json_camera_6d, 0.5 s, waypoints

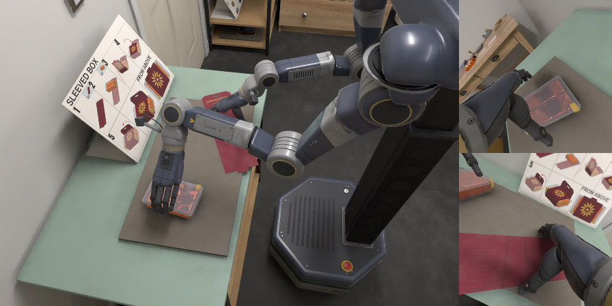R -10 -85 1188, -5 79 61, -99 -13 10, 96, tips 17 -23 116, 21 117 117, 3 120 118, -13 118 114, -28 115 94. L -173 99 990, 5 57 82, 31 -79 53, 96, tips 15 29 113, 21 -122 114, 4 -122 115, -13 -123 111, -29 -118 91. Base. Camera 1748, -5 -57 -82
{"right": {"position": [-0.010, -0.085, 1.188], "rotation": [-0.157, 0.601, -0.784, -0.986, -0.134, 0.095], "gripper": 0.096, "thumb": [0.017, -0.023, 0.116], "index": [0.021, 0.117, 0.117], "middle": [0.003, 0.120, 0.118], "ring": [-0.013, 0.118, 0.114], "little": [-0.028, 0.115, 0.094]}, "left": {"position": [-0.173, 0.099, 0.990], "rotation": [-0.948, -0.231, 0.218, 0.313, -0.791, 0.526], "gripper": 0.096, "thumb": [0.015, 0.029, 0.113], "index": [0.021, -0.122, 0.114], "middle": [0.004, -0.122, 0.115], "ring": [-0.013, -0.123, 0.111], "little": [-0.029, -0.118, 0.091]}, "base": [0.000, 0.000, 0.000]}

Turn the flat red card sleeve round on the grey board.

{"right": {"position": [-0.004, -0.080, 1.191], "rotation": [-0.194, 0.599, -0.777, -0.980, -0.155, 0.125], "gripper": 0.096, "thumb": [0.016, -0.022, 0.118], "index": [0.021, 0.117, 0.117], "middle": [0.003, 0.113, 0.120], "ring": [-0.013, 0.114, 0.117], "little": [-0.028, 0.114, 0.094]}, "left": {"position": [-0.173, 0.099, 0.990], "rotation": [-0.948, -0.231, 0.219, 0.314, -0.791, 0.525], "gripper": 0.096, "thumb": [0.015, 0.029, 0.113], "index": [0.021, -0.122, 0.114], "middle": [0.004, -0.122, 0.115], "ring": [-0.013, -0.123, 0.111], "little": [-0.028, -0.119, 0.090]}, "base": [0.000, 0.000, 0.000]}
